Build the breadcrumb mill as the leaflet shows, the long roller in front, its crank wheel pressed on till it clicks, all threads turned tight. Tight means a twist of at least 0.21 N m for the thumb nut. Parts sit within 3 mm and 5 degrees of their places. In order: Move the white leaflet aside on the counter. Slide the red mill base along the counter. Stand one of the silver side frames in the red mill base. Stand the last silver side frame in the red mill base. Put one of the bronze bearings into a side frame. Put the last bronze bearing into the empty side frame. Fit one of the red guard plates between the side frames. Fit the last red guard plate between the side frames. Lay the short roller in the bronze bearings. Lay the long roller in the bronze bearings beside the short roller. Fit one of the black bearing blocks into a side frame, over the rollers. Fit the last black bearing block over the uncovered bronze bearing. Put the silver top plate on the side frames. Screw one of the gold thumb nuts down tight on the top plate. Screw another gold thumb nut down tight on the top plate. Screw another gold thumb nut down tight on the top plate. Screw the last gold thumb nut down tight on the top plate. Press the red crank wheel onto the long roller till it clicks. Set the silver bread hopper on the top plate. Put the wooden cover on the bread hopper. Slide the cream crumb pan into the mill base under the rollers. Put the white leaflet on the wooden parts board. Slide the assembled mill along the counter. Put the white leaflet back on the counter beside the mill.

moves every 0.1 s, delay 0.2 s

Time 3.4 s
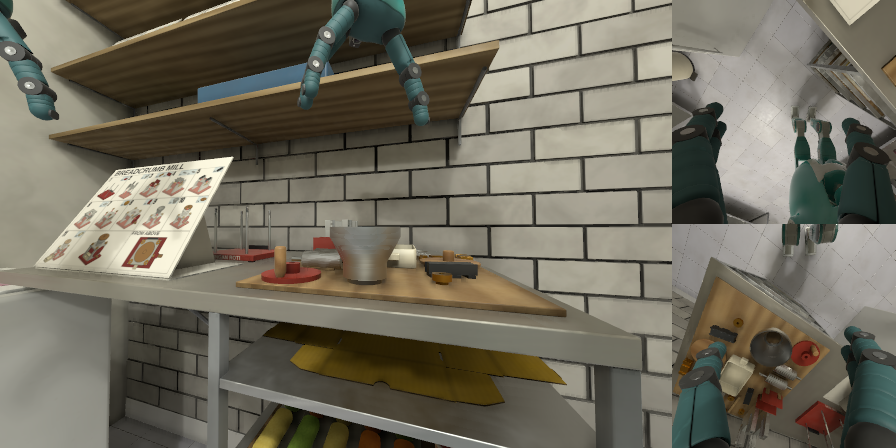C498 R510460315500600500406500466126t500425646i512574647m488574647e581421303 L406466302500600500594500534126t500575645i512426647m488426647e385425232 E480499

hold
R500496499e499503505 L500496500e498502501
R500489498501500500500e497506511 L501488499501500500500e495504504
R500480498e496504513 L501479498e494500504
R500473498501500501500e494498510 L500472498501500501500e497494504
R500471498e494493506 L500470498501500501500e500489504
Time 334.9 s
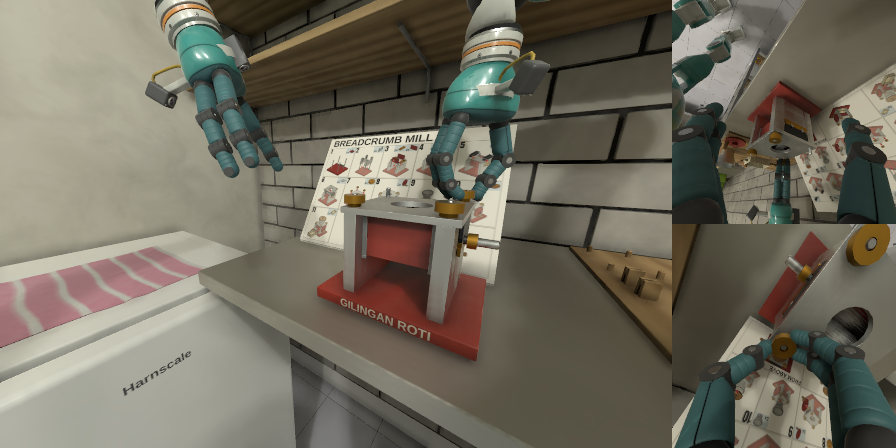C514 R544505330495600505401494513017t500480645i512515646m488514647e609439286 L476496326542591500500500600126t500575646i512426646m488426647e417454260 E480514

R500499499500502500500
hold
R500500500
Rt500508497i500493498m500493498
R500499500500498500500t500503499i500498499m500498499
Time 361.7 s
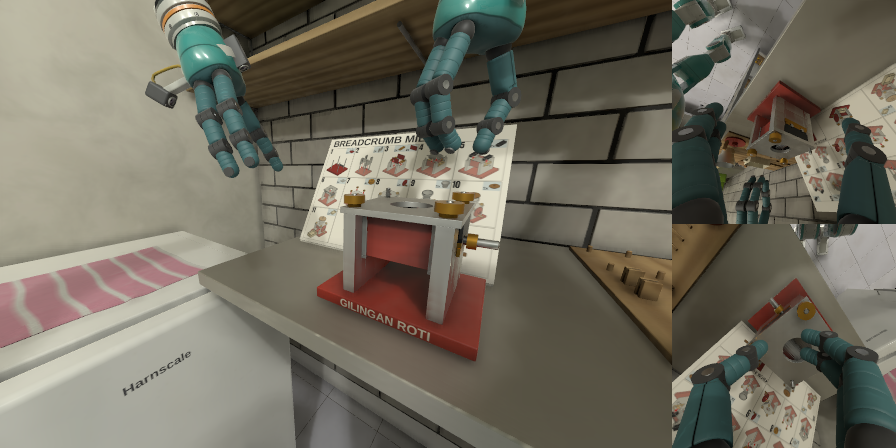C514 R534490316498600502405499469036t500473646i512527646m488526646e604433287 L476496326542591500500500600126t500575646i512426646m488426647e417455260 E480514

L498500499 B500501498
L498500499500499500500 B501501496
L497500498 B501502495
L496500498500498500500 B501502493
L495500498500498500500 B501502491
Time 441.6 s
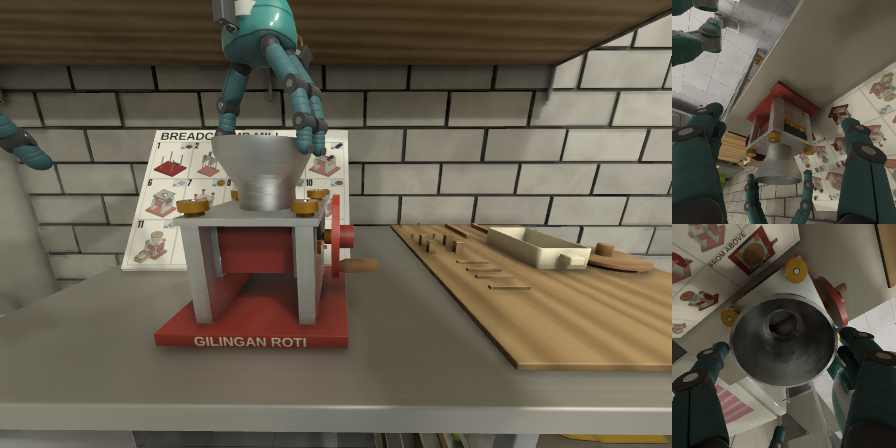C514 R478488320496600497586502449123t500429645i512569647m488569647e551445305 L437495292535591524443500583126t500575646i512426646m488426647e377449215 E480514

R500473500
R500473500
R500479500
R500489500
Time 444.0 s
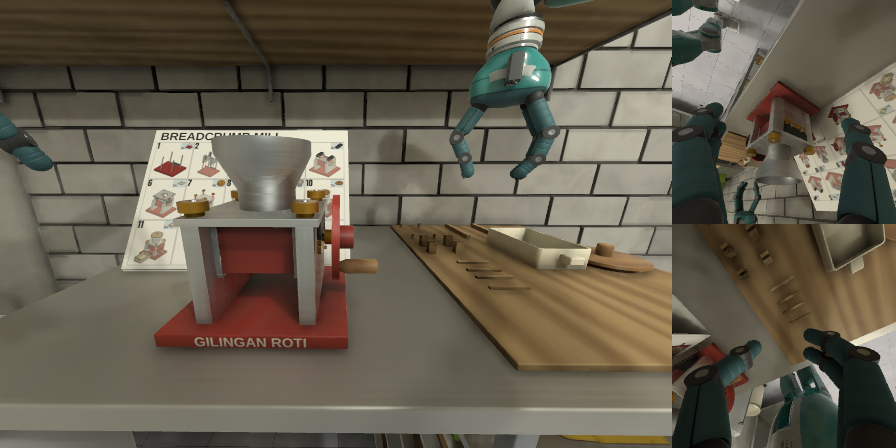C514 R568500339496600497590502456044t500467645i512528647m488528647e616451285 L437495292535590524443500583126t500575646i512426646m488426647e377450215 E480514

R557516512500498500500t500511498i500493498m500493498
R557515512t500501500i500500499m500499500
R557515511500499500500t500499501i500503501m500503501
R557515511500499500500
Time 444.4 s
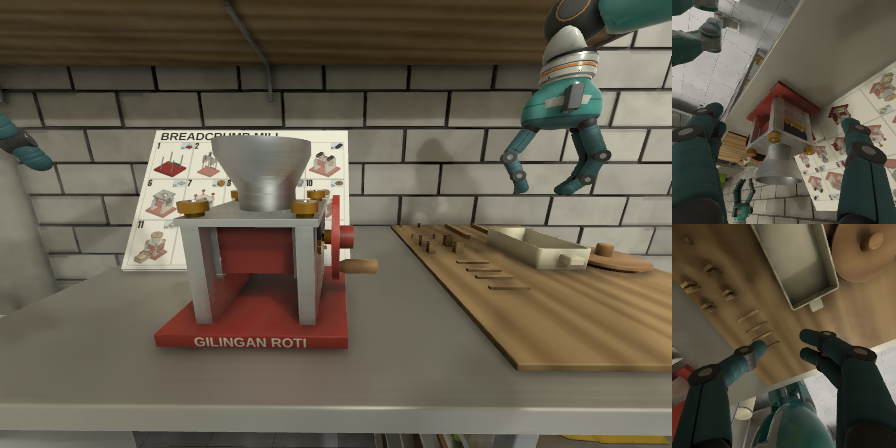C514 R590505343497600497590502457032t500474644i512523645m488524645e623453278 L437495292535590524443500583126t500575646i512426646m488426647e377450215 E480514

R556515512501498500500i500503501
R554515512m500501500
R547513510e499503503
R539510508500499499500
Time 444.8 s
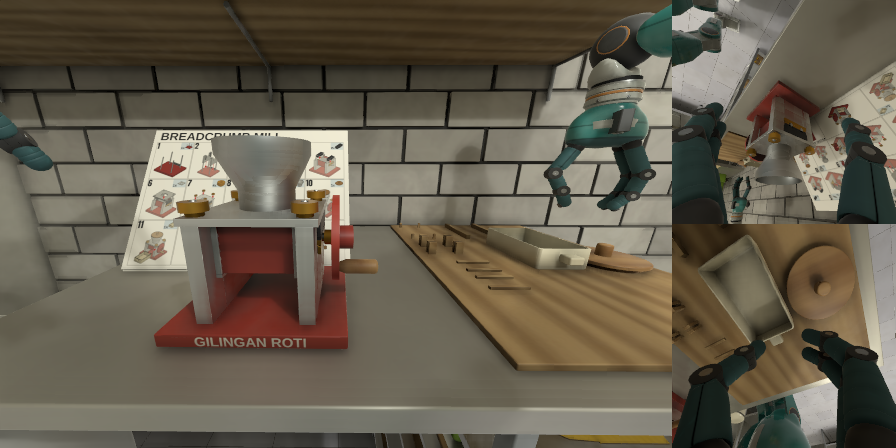C514 R617513349496600497591502459040t500471646i512528647m488528647e625455276 L437495292535591524443500583126t500575646i512426646m488426647e377450215 E480514

R527507506
R518507503
R509503502
hold
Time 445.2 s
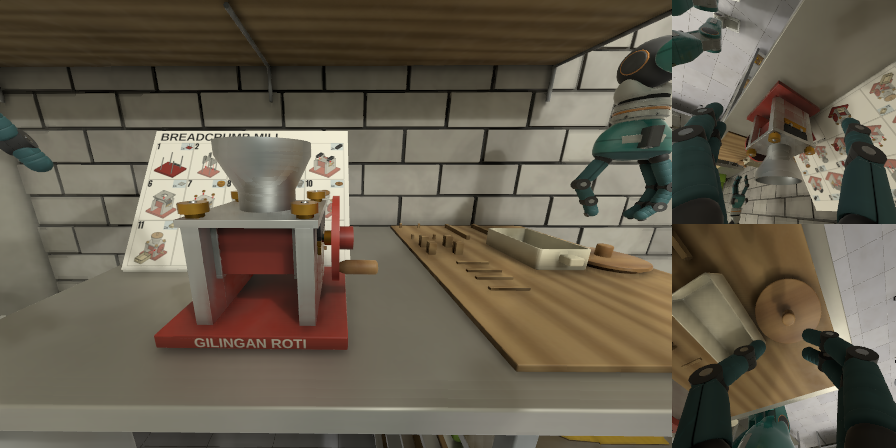C514 R628516351497600497592502460040t500471646i512528647m488528647e624457278 L437496292535591524444500583126t500575646i512426646m488426647e377450215 E480514

hold
hold
hold
hold
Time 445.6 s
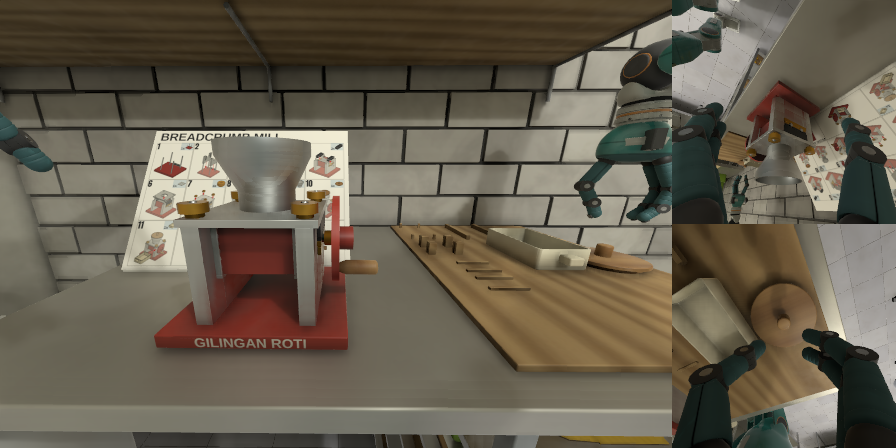C514 R628516351497600497592501460040t500471646i512528647m488528647e624457278 L437496292535591524444500583126t500575646i512426646m488426647e377450215 E480514

hold
R501508502501500500500
R502517503
R503525503501500500500
R502528503
R501526502501500500500
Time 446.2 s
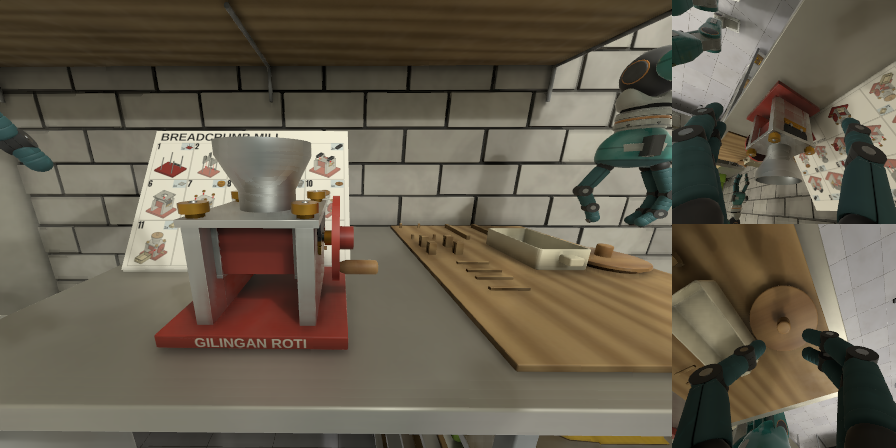C514 R629522352497600498592502460040t500471646i512528647m488528647e624459279 L437496292535591524443500583126t500575646i512426646m488426647e377450215 E480514

R500522500
R500517499
R500513500
R500507500
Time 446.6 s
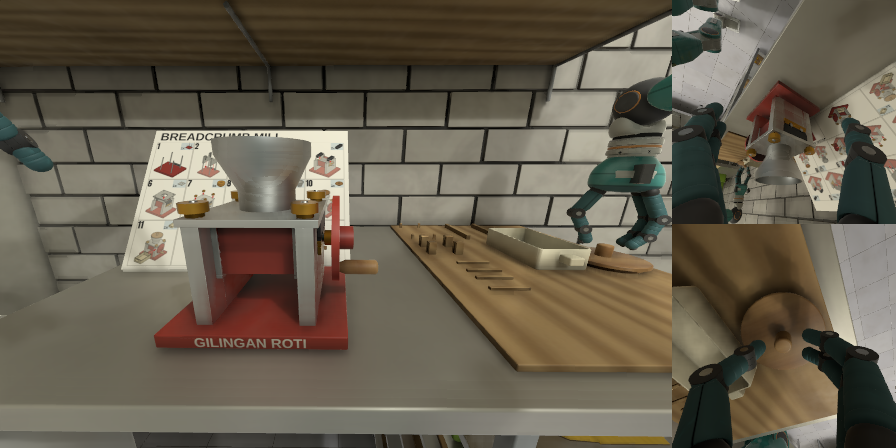C514 R629532353497600499592502460040t500471646i512528647m488528647e624462280 L437496292535591524443500583126t500575646i512426646m488426647e377450215 E480514

hold
R500501500
hold
Rt500505500i500496500m500496500
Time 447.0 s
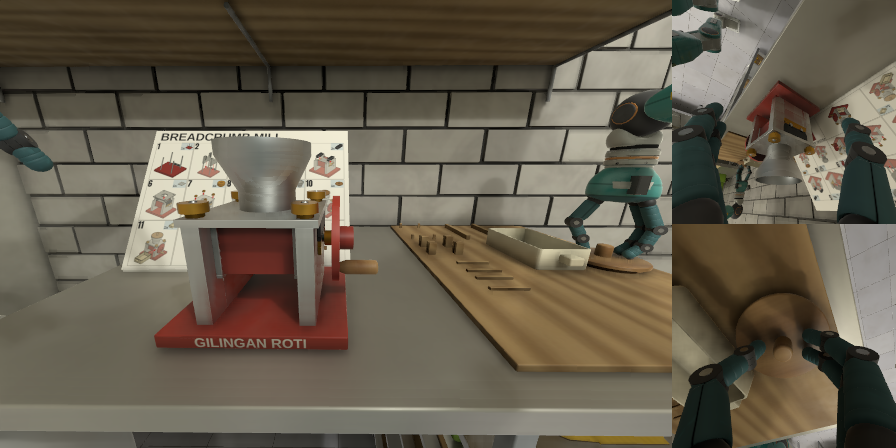C514 R629534353498600499592502460040t500471646i512528646m488528647e624463280 L437496292535591524443500583126t500575646i512426646m488426647e377450215 E480514

Ri500495500m500495500
Rt500506500m500495500
Rt500506500i500495500m500495500
Rt500506500i500495500m500495500
Rt500506500i500495500m500495500
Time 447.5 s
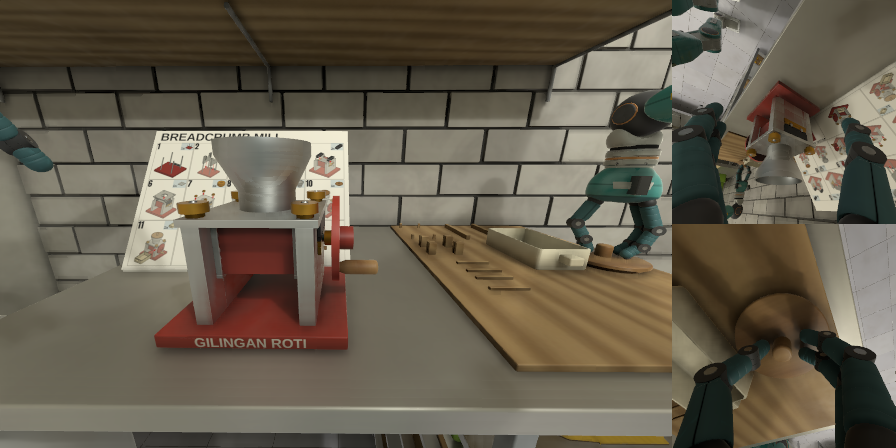C514 R629534353498600499592502460029t500477646i512524646m488523647e624463280 L437496292535591524443500583126t500575646i512426646m488426647e377450215 E480514

Rt500503500i500495500m500495500
Rt500500499i500495500m500495500
Ri500495500m500495500
Rt500499500i500495500m500495500
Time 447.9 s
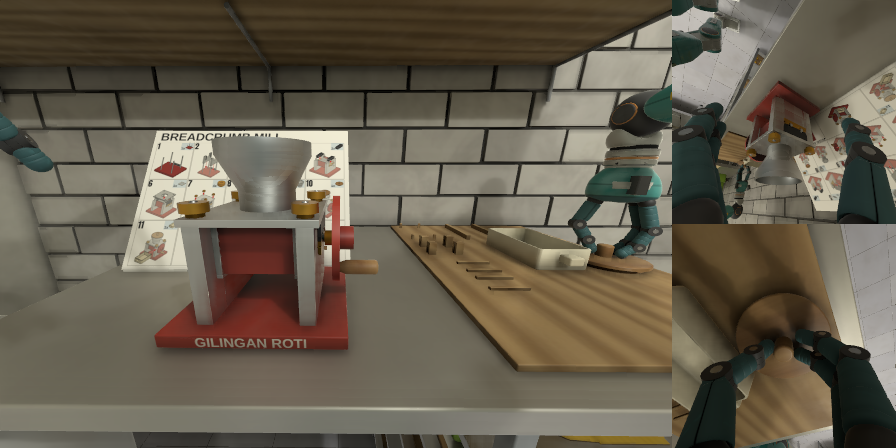C514 R629534353498600499592502460020t500480645i512518646m488516647e624463280 L437496292535591524444500583126t500575646i512426646m488426647e377450215 E480514

Rm500495500
Ri500495500m500495500
Ri500495500m500500499
Rm500500499
Ri500495500
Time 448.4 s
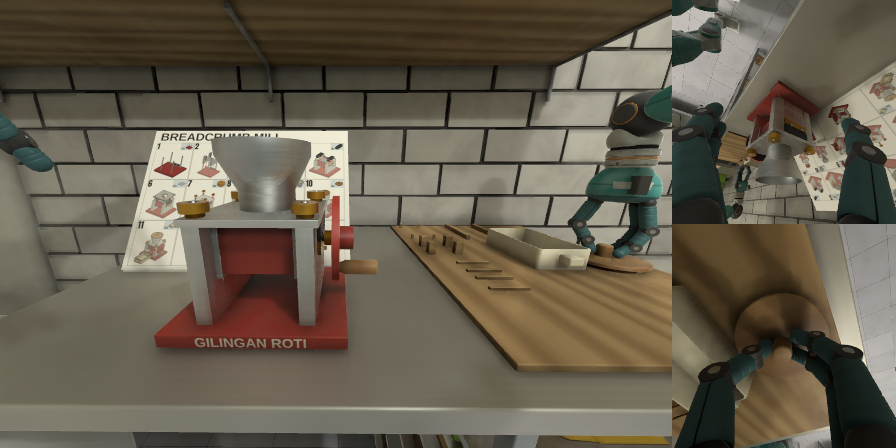C514 R629534353498600499592502460017t500479646i512513646m488513647e624463280 L437496292535591524444500583126t500575646i512426646m488426647e377450215 E480514

Ri500495500
hold
Ri500495500
Rt500504498i500499499m500498499
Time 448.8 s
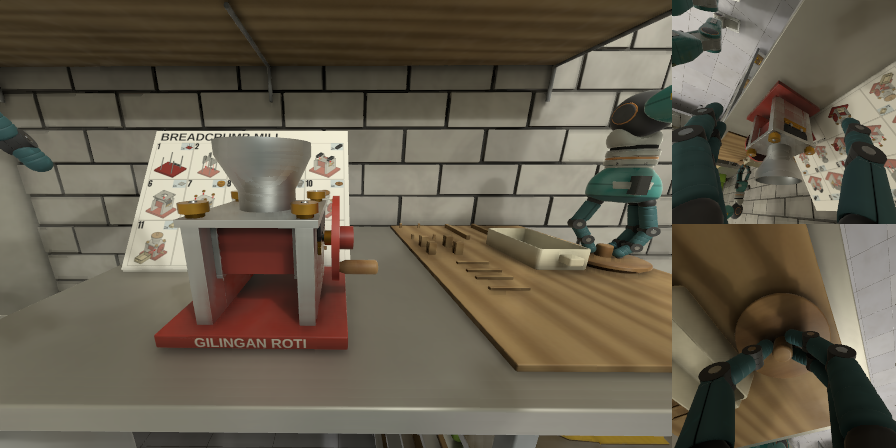C514 R629534353498600499592502460014t500479646i512508647m488514647e624463280 L437496292535591524443500583126t500575646i512426646m488426647e377450215 E480514

Rt500509497i500496498m500494498
Rt500514495i500492496m500491497
Rt500509497i500494497m500493497
R500498500i500495498m500492497
R500490500
R499480500
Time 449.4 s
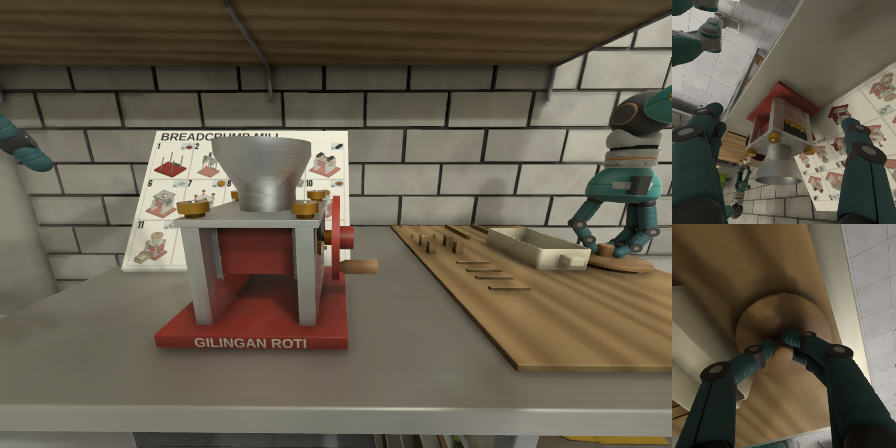C514 R629534353498600499592502460010t500482645i512506645m488514646e624463280 L437496292535591524444500583126t500575646i512426646m488426647e377450215 E480514

R491472498i500497498
R481467496t500508497i500496498m500491497
R469466493500501500500t500509496m500490496
R458469491t500511496i500497499m500488495
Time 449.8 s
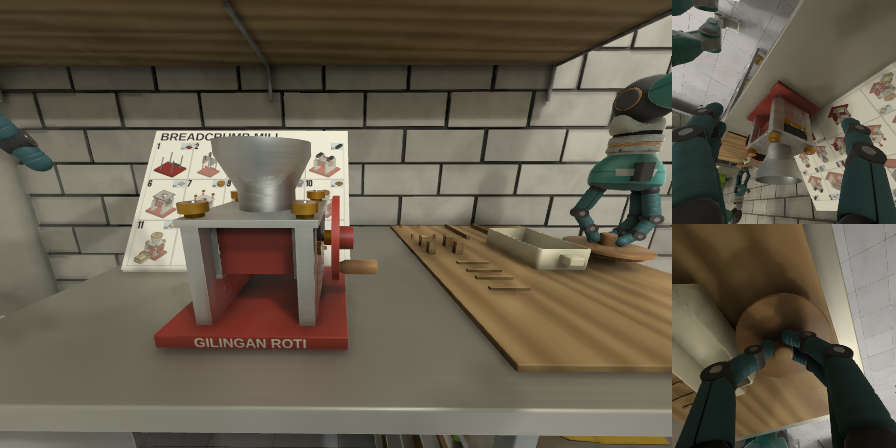C514 R626525352497600499592502460010t500482645i512505645m488514646e625458278 L437495292535591524444500583126t500575646i512426646m488426647e377450214 E480514

R452472490i500496498
R450475489499501500500i500497499
R449476489499502500500t500509497m500487495
R449477489e493491506
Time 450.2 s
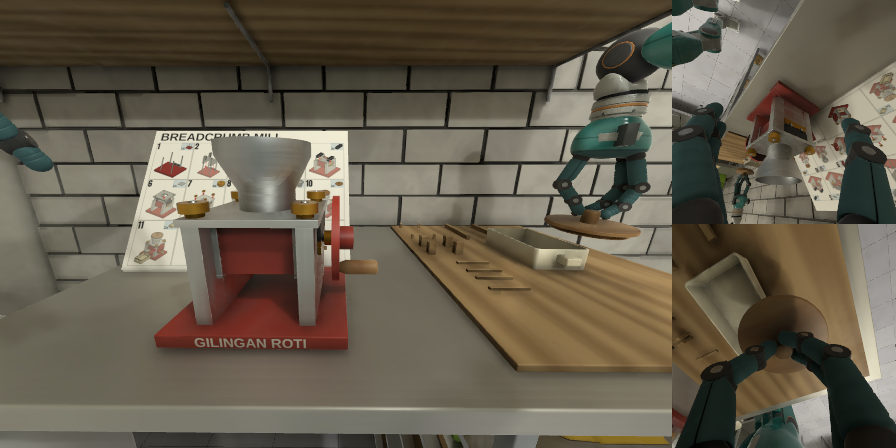C514 R608512348497600500591502459006t500484644i512501643m488515647e625454276 L437496292535591524444500583126t500575646i512426646m488426647e377450215 E480514

R448477489500501500500
R448477489500501500500
R448478489500502500500i500499500m500486495
R448479489
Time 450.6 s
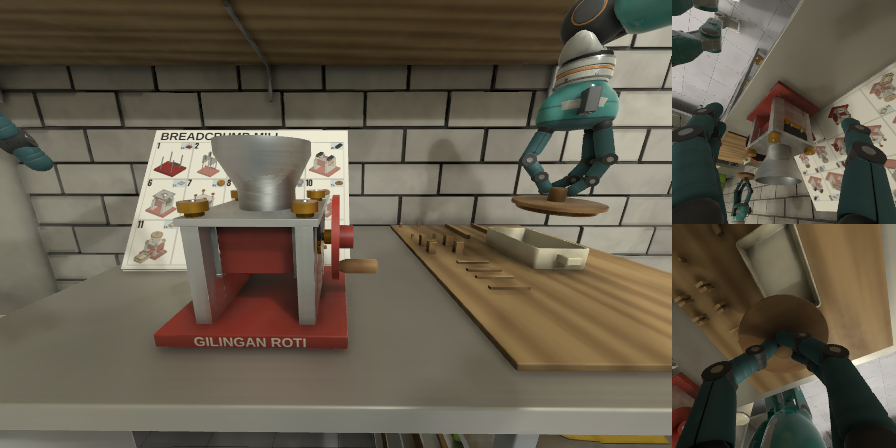C514 R583500343498600500590502457006t500484645i512500643m488515647e622451279 L437495292535591524443500583126t500575646i512426646m488426647e377449215 E480514

R447480489500501500500
R447481489500502500500
R446482488
R446483488500501500500i500499500m500485494
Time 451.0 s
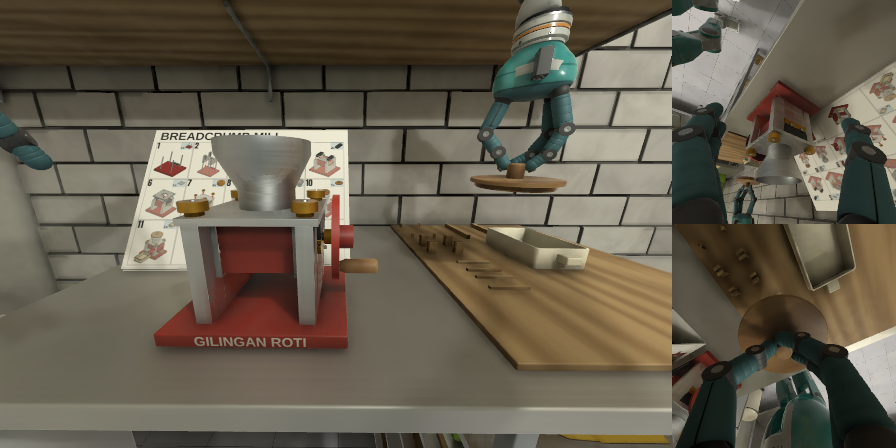C514 R563493338498600500589502455005t500484645i512499643m488515647e613449287 L437495292535591524444500583126t500575646i512426646m488426647e377449215 E480514

R446484489500502500500e467491520
R445485489
R445486488500501500500
R445488488500501500500
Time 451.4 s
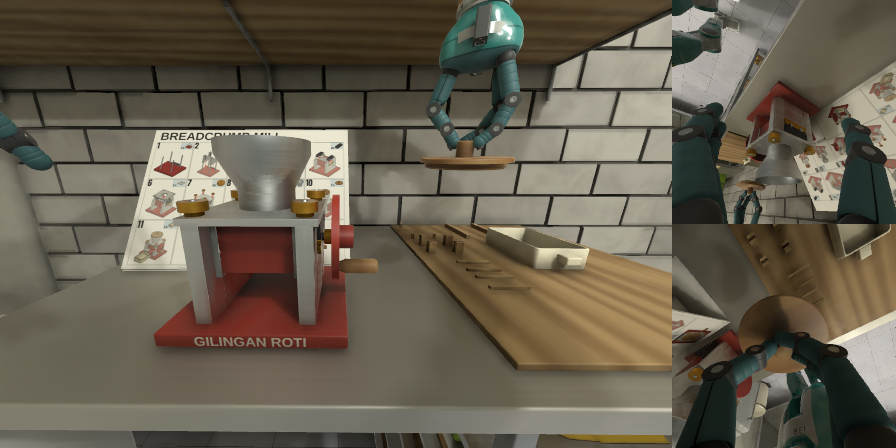C514 R537485333498600500588502452005t500484645i512498643m488515647e599446296 L437495292535591524444500583126t500575646i512426646m488426647e377449215 E480514

R445489488500502500500
R444489488
R444490488500501501500
R445490488501501501500
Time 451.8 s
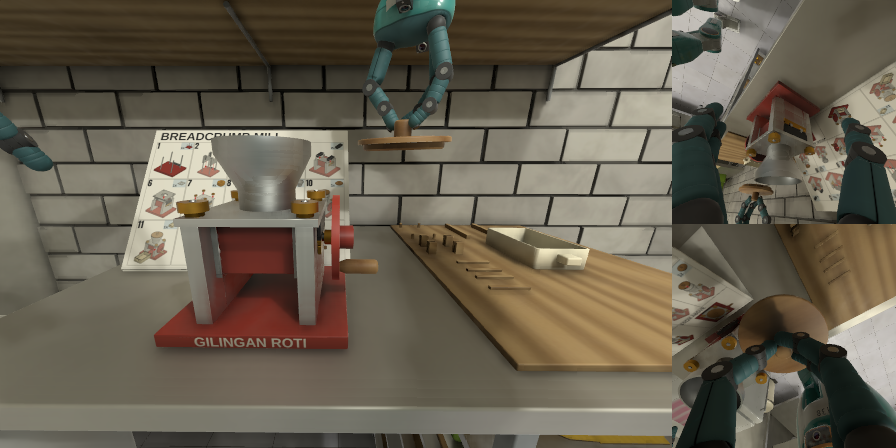C514 R513480327498600499587501451005t500484645i512498643m488515647e580443303 L437495292535591524443500583126t500575646i512426646m488426647e377449215 E480514

R447490488501501500500e454483498
R450491489e455480494
R457495491500501500500e462487493
R466501493500501501500e470497496
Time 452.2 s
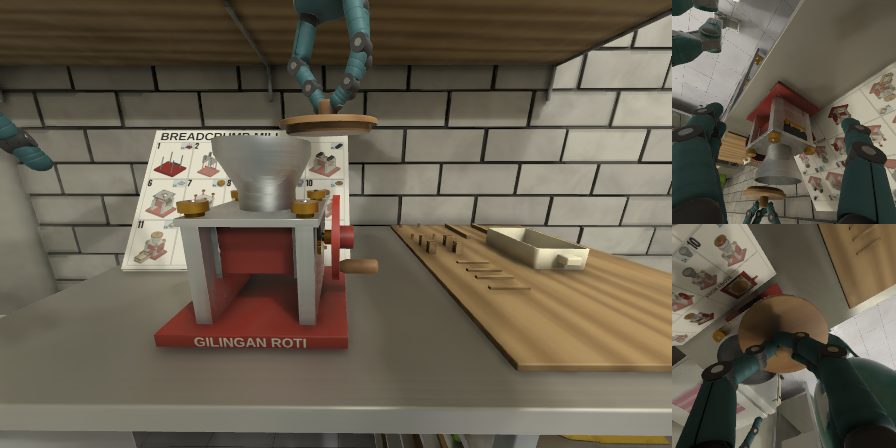C514 R492476323498600499586502450005t500484645i512498643m488515647e559437303 L437495292535591524444500583126t500575646i512426646m488426647e377449215 E480514

R480507496
R491511498m500484494
R498508500
hold
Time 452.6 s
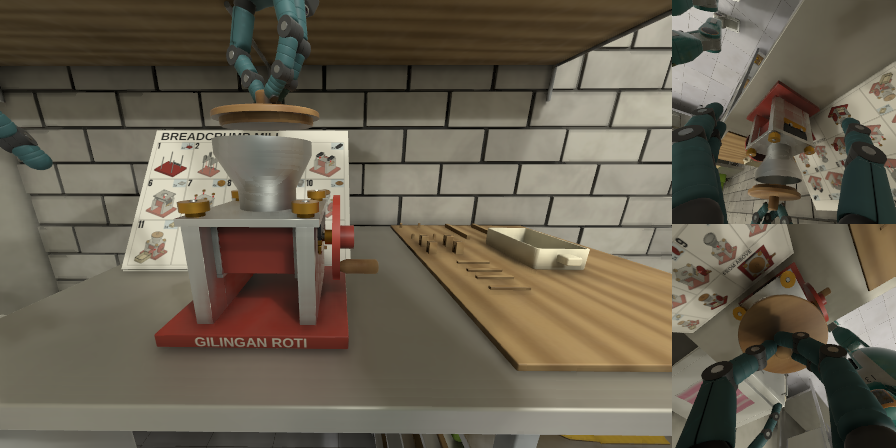C514 R480478320497600499586502449005t500484645i512498643m488515647e551437302 L437495292535591524443500583126t500575646i512426646m488426647e377450215 E480514

R500500500
hold
hold
hold
hold
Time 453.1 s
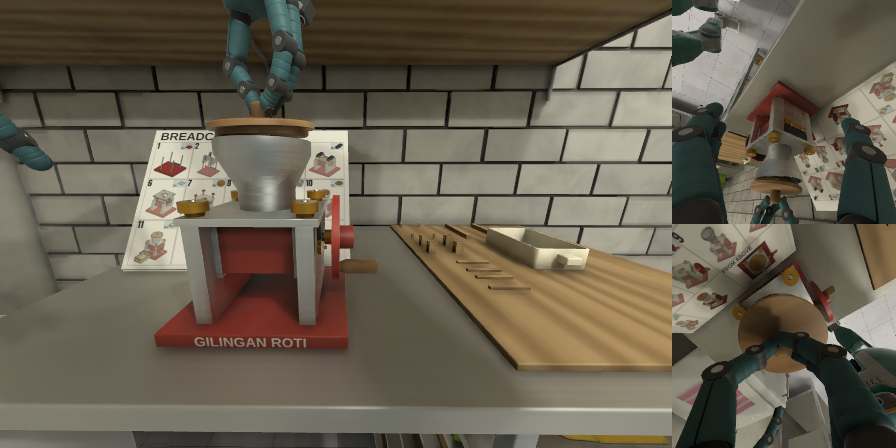C514 R479479320497600499586502449005t500484645i512498643m488514647e551438302 L437495292535591524444500583126t500575646i512426646m488426647e377449215 E480514

R500500501498500500500
R500500504495500502500
R499501505494501502500
R499502504495501502500
R499504501
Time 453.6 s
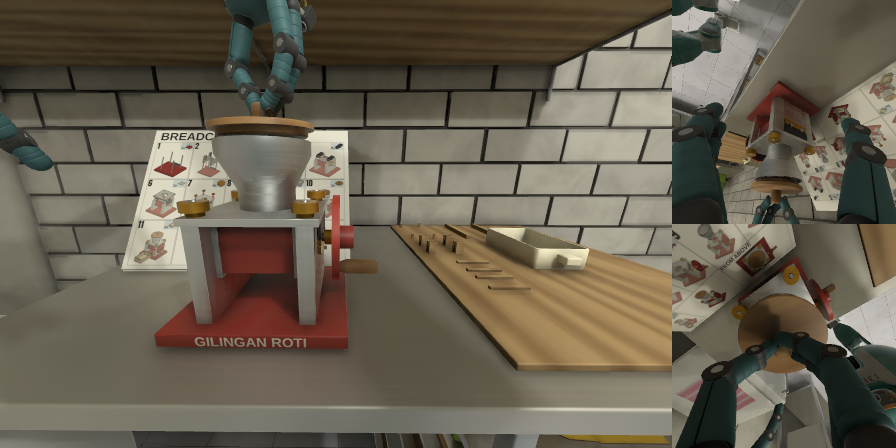C514 R479479322495600494586501448005t500484645i512498643m488514647e550439303 L437495292535591524443500583126t500575646i512426646m488426647e377450215 E480514

R500505500t500509497m500484493
R500506500
R500505500
R500505500
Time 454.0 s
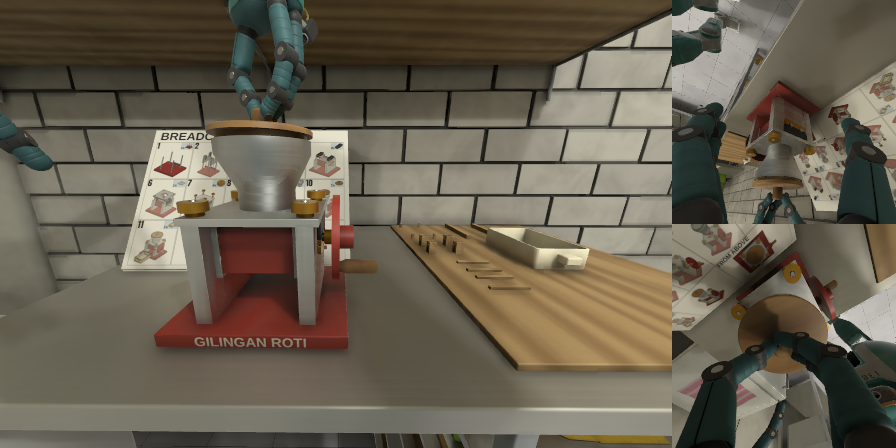C514 R479481322494599491585501448005t500484645i512498643m488514647e550441303 L437495292535591524444500583126t500575646i512426646m488426647e377450215 E480514

R500500500
hold
hold
hold
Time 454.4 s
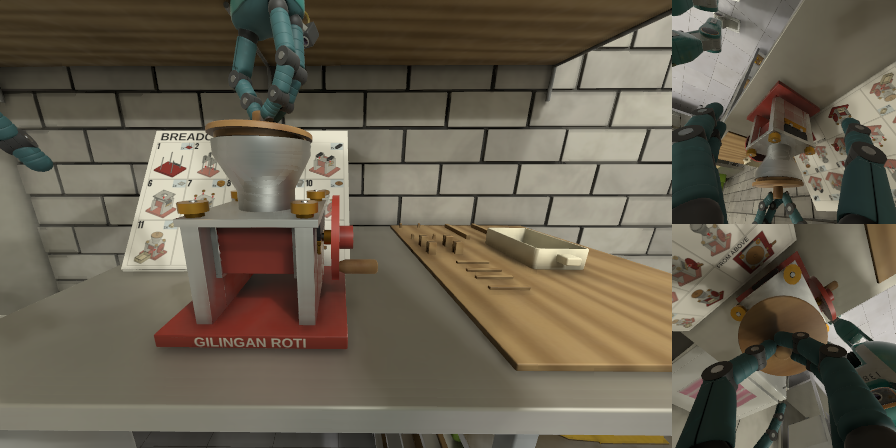C514 R479481322494599491585501448005t500483645i512498643m488514646e551441304 L437495292535591524444500583126t500575646i512426646m488426647e377450215 E480514

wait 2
R499493500
R499487500
R500488499
hold
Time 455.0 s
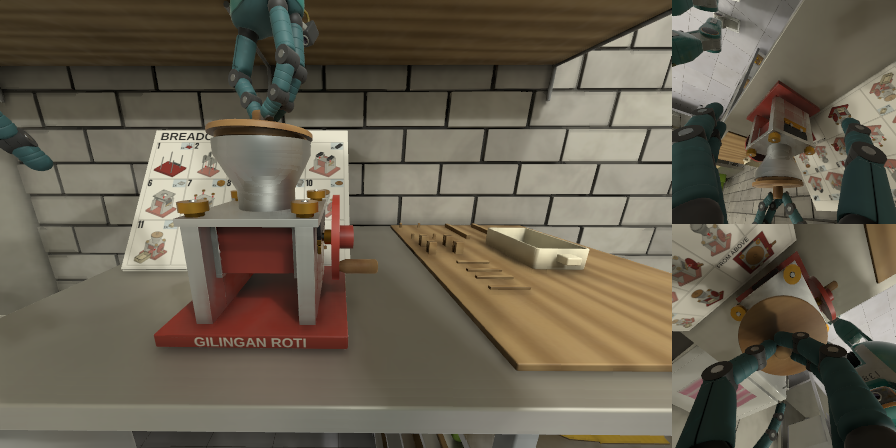C514 R479479322494599491585500448005t500483645i512498643m488514646e550439303 L437495292535591524443500583126t500575646i512426646m488426647e377449215 E480514

hold
R500500501
hold
hold
